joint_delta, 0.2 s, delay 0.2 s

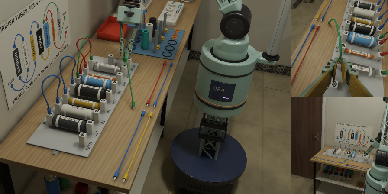R joints 92 32 135 61 34 -156, 174 -518 121, 49 5 -87, 10 -99 1, 13. Torso joints 155. Base. Camera 1765 -29 1075, -79 -18 -59, -26 96 5

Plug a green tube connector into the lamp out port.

R500511500513496485487
